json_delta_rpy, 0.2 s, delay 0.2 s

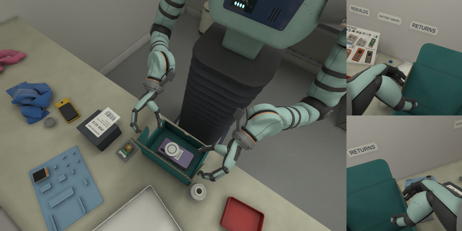R 466 -89 170, 47 72 -52, 82 -57 -4, 46, tips 12 10 104, 18 71 104, 3 68 105. L 466 88 170, 44 -74 -51, -84 -54 5, 47, tips 12 -11 105, 19 -72 104, 3 -68 105. Base. Camera 611 58 638, -42 -22 -88, -55 83 6

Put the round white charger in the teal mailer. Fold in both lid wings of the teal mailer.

{"right": {"position": {"x": -0.5, "y": -19.6, "z": 0.5}, "rotation": {"roll": 0.5, "pitch": 0.1, "yaw": 5.3}, "grip": 0.62, "index": {"index_x": -0.9, "index_y": -2.7, "index_z": 0.9}}, "left": {"position": {"x": 0.1, "y": 18.7, "z": 0.5}, "rotation": {"roll": -0.4, "pitch": 0.0, "yaw": -4.7}, "grip": 0.61, "index": {"index_x": -1.5, "index_y": 3.7, "index_z": 1.2}}}
